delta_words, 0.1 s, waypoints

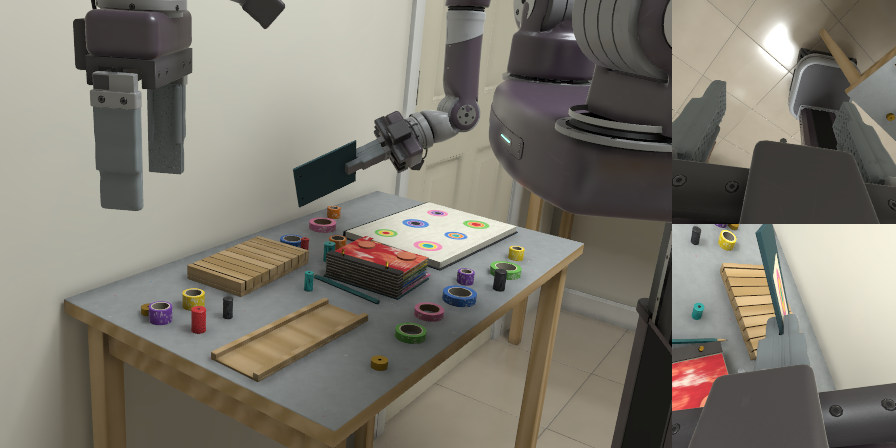R 45 315 1269, -87 41 -29, -50 -63 59, 2. L -138 154 548, 0 100 0, 8 0 100, 94. Base. Camera 515, 2 32 95, 100 -6 0

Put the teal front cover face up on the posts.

R right 43 down 52 away 4 tipaway 18 ccw 30 tipleft 26 close 2 L right 0 tipaway 0 B500500500
